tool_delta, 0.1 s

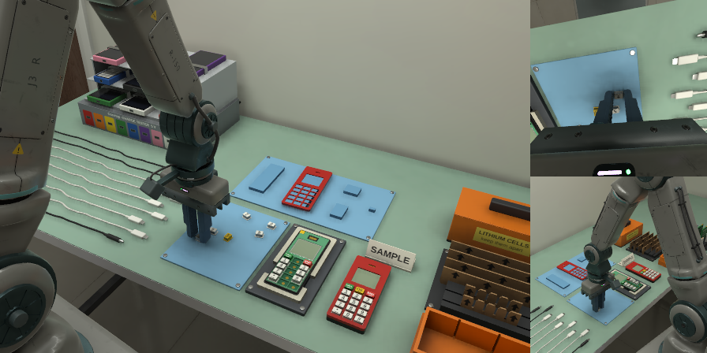R -116 565 644, -1 100 -1, -85 0 53, 17. Base. Camera 588, 0 57 82, 100 0 0

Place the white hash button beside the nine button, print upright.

R500500503 B500500500
